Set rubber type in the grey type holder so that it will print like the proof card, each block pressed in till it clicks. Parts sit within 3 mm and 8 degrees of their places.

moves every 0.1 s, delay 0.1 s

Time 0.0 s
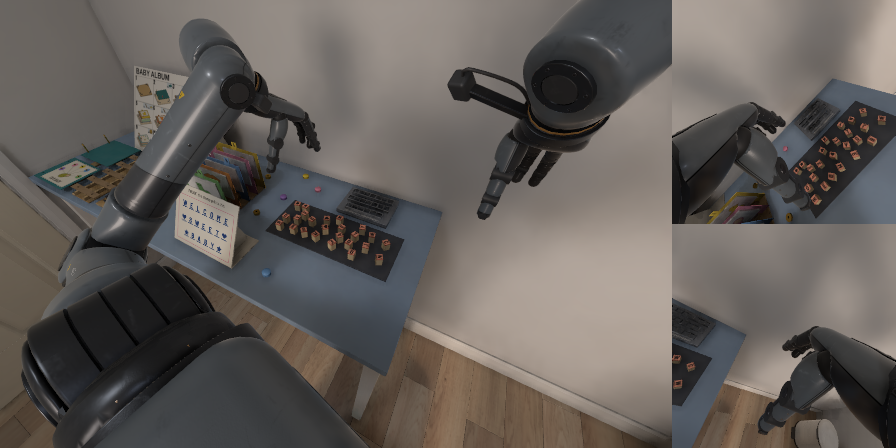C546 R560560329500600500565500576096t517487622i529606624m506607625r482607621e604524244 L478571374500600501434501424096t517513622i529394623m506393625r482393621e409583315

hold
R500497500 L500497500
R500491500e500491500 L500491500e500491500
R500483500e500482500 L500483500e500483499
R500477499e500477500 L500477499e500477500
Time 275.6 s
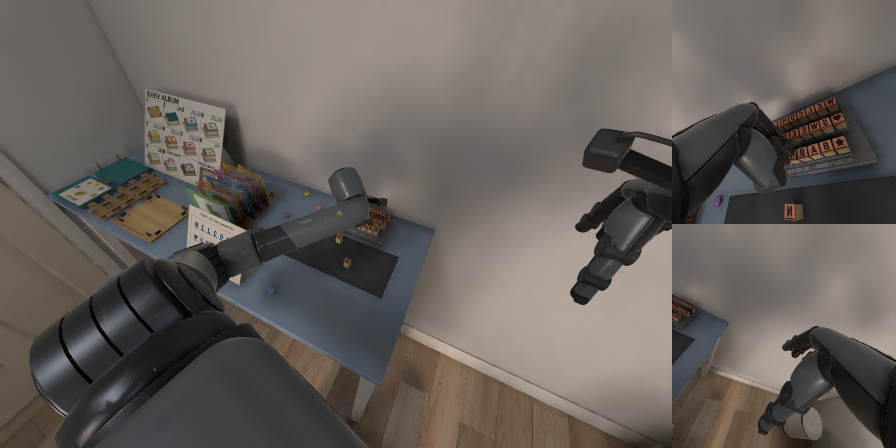C546 R573560298500600500565500576096t517487622i529606623m506607625r482607621e616525213 L513638399500600500484500401000t523456581i523453624m506456575r487460567e435601322

L499508500
L500510499
L500510498
L499512497
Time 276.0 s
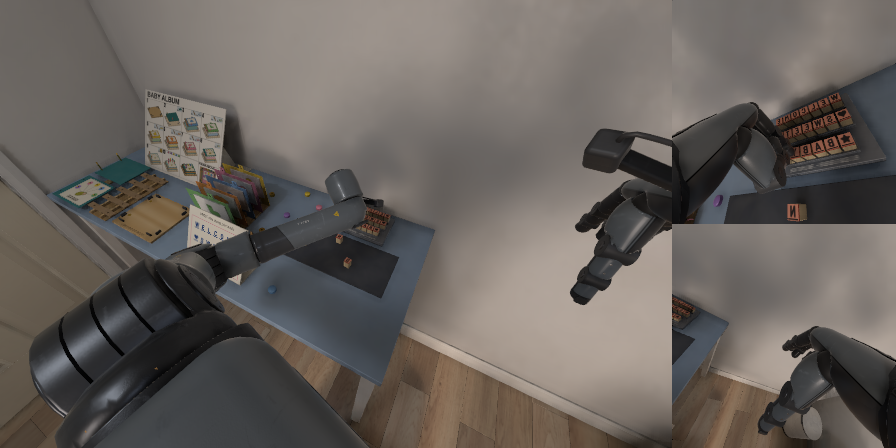C546 R573560298500600500565500576096t517487622i529606623m506607625r482607621e616526213 L513640399500600501484501401000t523457581i523453624m506456575r487460567e435602322

L499514498
L499512498
L500503499
L500495500
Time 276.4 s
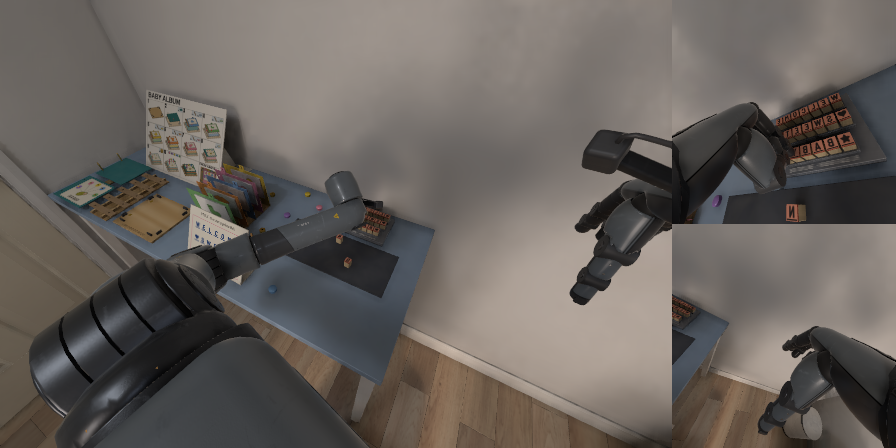C546 R573560298500600500565500576096t517487622i529606623m506607625r482607621e616526213 L513641399501600501484501401000t523457581i523453624m506456575r487460567e435602322

L501493501
hold
hold
hold
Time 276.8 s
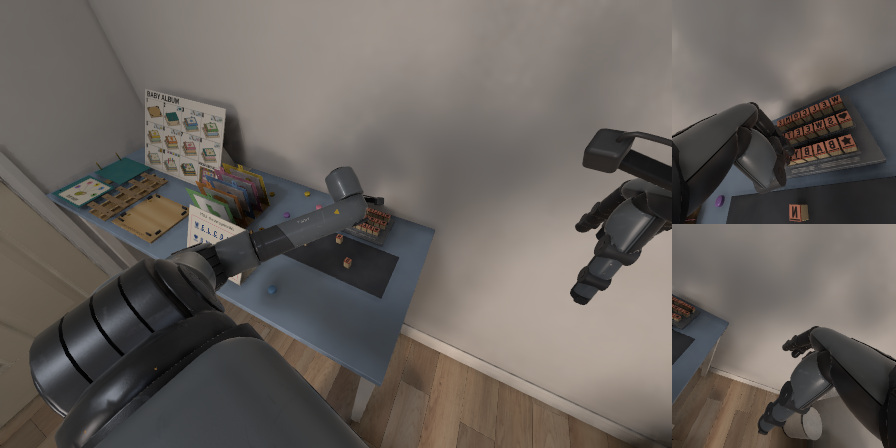C546 R573560298500600500565500576096t517487622i529606623m506607625r482607621e616525213 L513639399500600500484500401000t523456581i523453624m506456575r487460567e436601322

L492499504e493495501
L485499508
L488501506
L496505502
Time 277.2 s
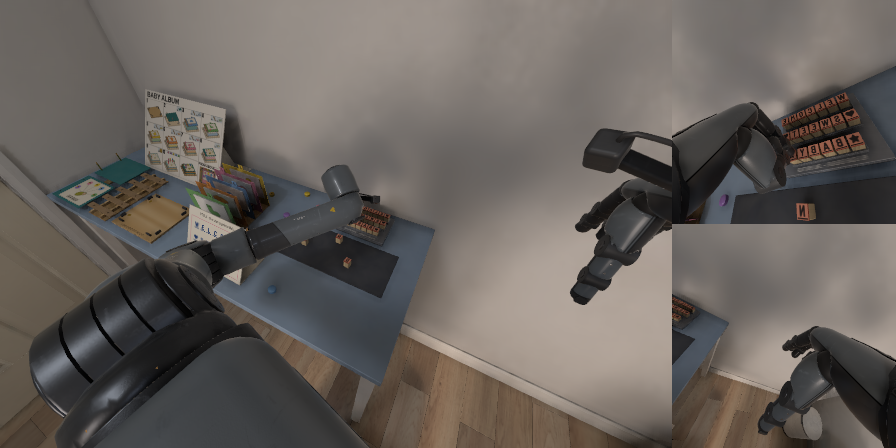C546 R573560298500600500565500576096t517487622i529606623m506607625r482607621e616525212 L509638401500600500484500401000t523456581i523453624m506456575r487460567e433599322

L499508499
L500509498
L499510498
L499512498
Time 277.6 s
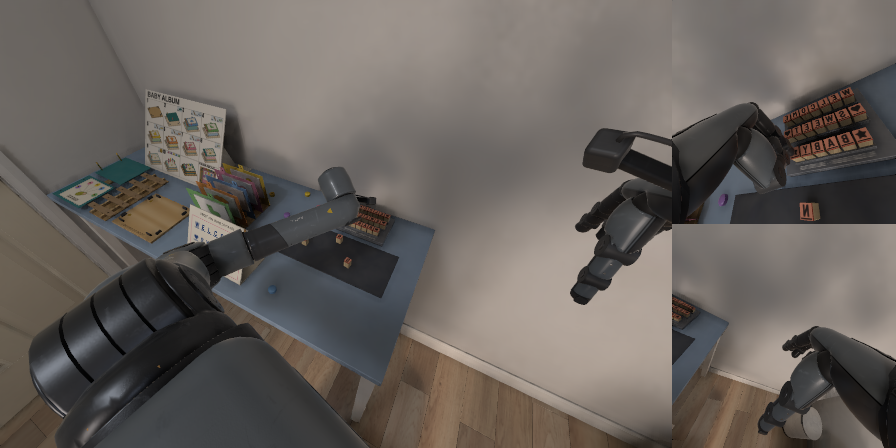C546 R573560298500600500565500576096t517487622i529606623m506607625r482607621e616526213 L509640401500600501484501401000t523457581i523453624m506456575r487460567e433600322

L499514498
L499512498
L499503498
L500494502
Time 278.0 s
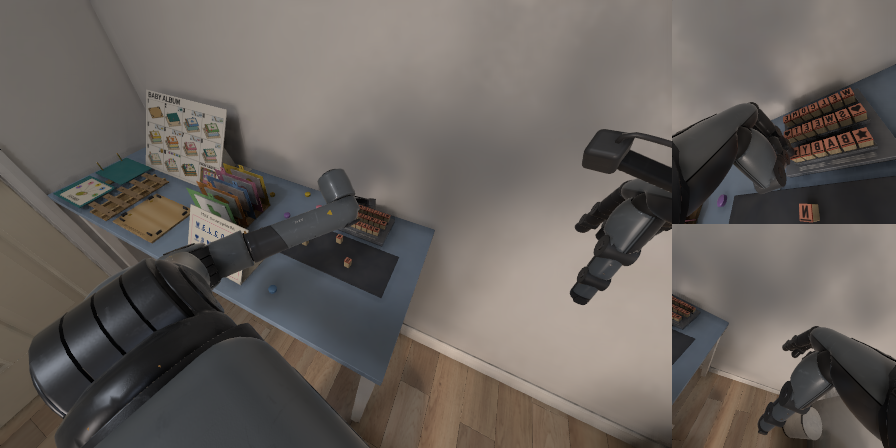C546 R573560298500600500565500576096t517487622i529606623m506607625r482607621e616526213 L509640402501600501484501401000t523457581i523453624m506456575r487460567e433600322

L504490514
L506489524
L506496521
L504501514
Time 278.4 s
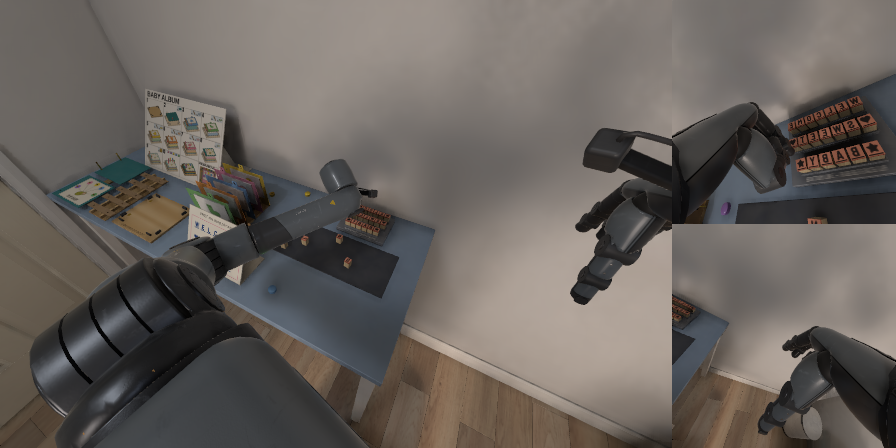C546 R573560298500600500565500576096t517487622i529606623m506607625r482607621e616525213 L510637408500600500484500401000t523456581i524453624m506456575r487460567e438598326

L502505506
L500507501
L499509499
L499509499
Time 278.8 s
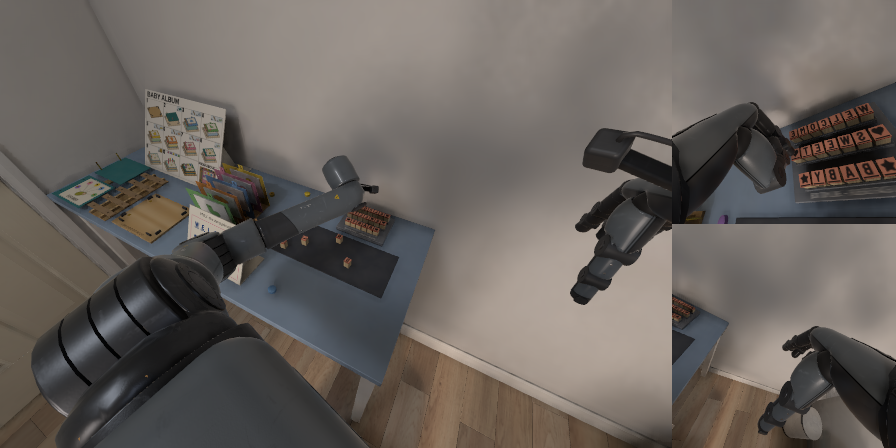C546 R573560298500600500565500576096t517487622i529606623m506607625r482607621e616525213 L511640410500600499484499401000t523456581i524453624m506456575r487460567e439599326

L499509499
L499512498
L499513498
hold
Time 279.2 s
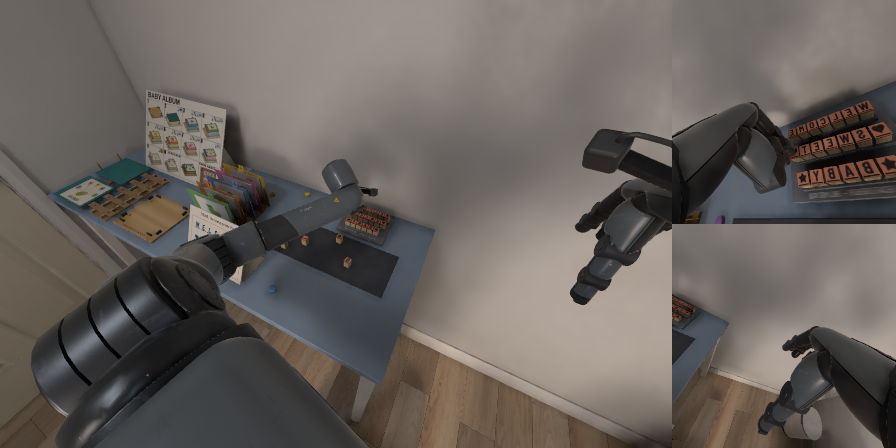C546 R573560298500600500565500576096t517487622i529606623m506607625r482607621e616526213 L511640411500600501484501401000t523457581i523453624m506456575r487460567e439599326

L499503499
L501494499
L509492497
L515492494e506498504
